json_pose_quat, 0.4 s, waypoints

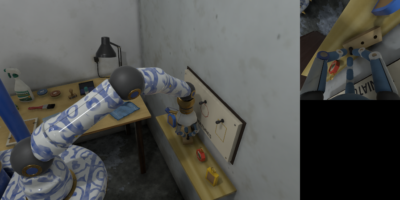R 569 293 65, 9 4 -100, 87 48 10, 16, tips 0 -17 145, 14 8 144, -14 8 145. Base. Camera 395 -403 820, 1 79 -62, 100 -5 -4
{"arm": {"position": [0.569, 0.293, 0.065], "rotation": [0.029, 0.508, 0.860, 0.039], "gripper": 0.016, "thumb": [0.000, -0.017, 0.145], "index": [0.014, 0.008, 0.144], "middle": [-0.014, 0.008, 0.145]}, "base": [0.000, 0.000, 0.000]}

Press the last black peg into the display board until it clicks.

{"arm": {"position": [0.567, 0.293, 0.074], "rotation": [0.031, 0.553, 0.832, 0.038], "gripper": 0.000, "thumb": [0.000, -0.007, 0.141], "index": [0.001, 0.001, 0.138], "middle": [-0.001, 0.000, 0.138]}}
